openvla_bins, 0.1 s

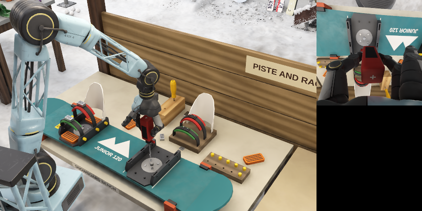R -43 101 1594, 1 80 60, -79 -36 50, 34, tips 0 -28 174, 30 106 172, 0 30 178, -30 95 176. Base. Camera 1239, -6 -81 -58

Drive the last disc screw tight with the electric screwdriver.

129 129 129 128 128 128 33 128 128 128 128 128 128 128 128 128 128 128 128 128 128 128
